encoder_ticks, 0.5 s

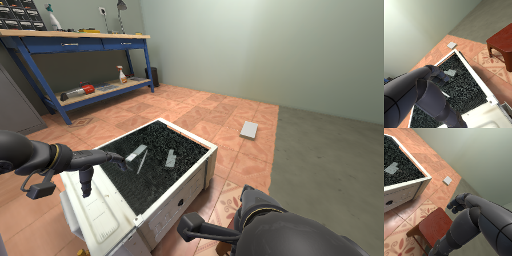R joints 13 -3 -52 112 -35 -84 45, 413 16 534, 0 0 -100, 100 0 0, 83, tips 17 -11 104, 26 92 107, 7 92 107. L joints -33 37 11 128 17 -39 23, 338 374 500, 0 0 -100, -100 0 0, 83, tips 17 11 104, 26 -92 107, 7 -92 107. Torso joints 105. Camera 275 47 824, 71 43 -56, 52 -85 0
2196,2013,1459,3321,1649,1091,2564,83,17,-11,104,26,92,107,7,92,107,1678,2467,2168,3502,2243,1601,2314,83,17,11,104,26,-92,107,7,-92,107,105

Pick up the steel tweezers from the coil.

2227,2037,1426,3332,1661,1065,2597,83,17,-11,104,26,92,107,7,92,107,1673,2453,2182,3510,2252,1605,2295,83,17,11,104,26,-92,107,7,-92,107,91
